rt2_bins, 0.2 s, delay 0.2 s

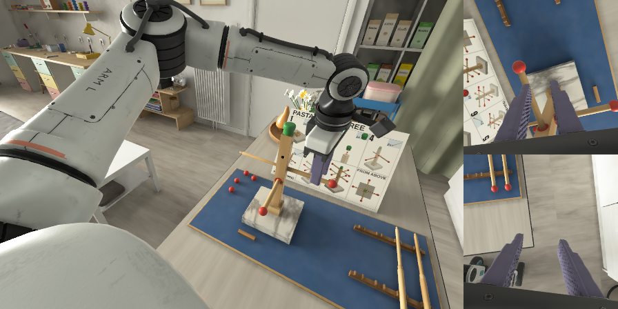R 393 -290 343, 24 0 -97, 0 -100 0, 54. L 569 185 275, 22 1 -98, -97 -7 -22, 30. Base. Head 45 36. Camera 132 62 625, 57 57 -59, 71 -71 0

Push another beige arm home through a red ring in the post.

0 128 128 128 128 128 128 147 124 93 112 121 125 82 196 128 128 128 128 128
